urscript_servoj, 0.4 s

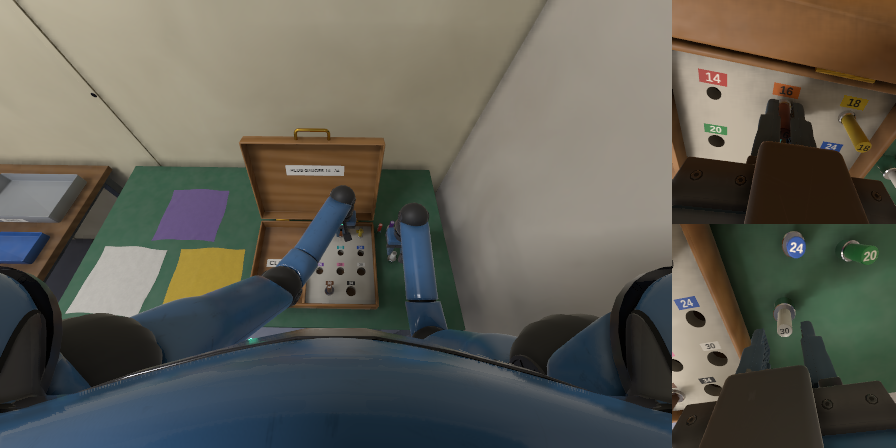R joints -1 1 104 0 -106 2, 438 -208 91, -1 0 -100, -1 -100 0, 35. L joints -28 25 64 0 -90 28, 528 -19 54, 0 1 -100, 0 -100 -1, 13. Torso joints 815. Base. Head 0 60. Camera 97 0 874, 50 0 -87, 0 -100 0
servoj([-0.0222, 0.0167, 1.8199, -0.0006, -1.8418, 0.0282]) # right
rq_move(160) # right
servoj([-0.4853, 0.4426, 1.1212, -0.0048, -1.5663, 0.4820]) # left
rq_move(221) # left
set_torso([0.815])
set_base([0.000, 0.000, 0.0000])
set_head([0.0002, 1.0517])

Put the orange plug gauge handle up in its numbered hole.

servoj([-0.0222, 0.0143, 1.8032, -0.0005, -1.8227, 0.0281]) # right
servoj([-0.4852, 0.4432, 1.1185, -0.0051, -1.5627, 0.4820]) # left
rq_move(169) # left
set_base([0.000, 0.000, 0.0001])
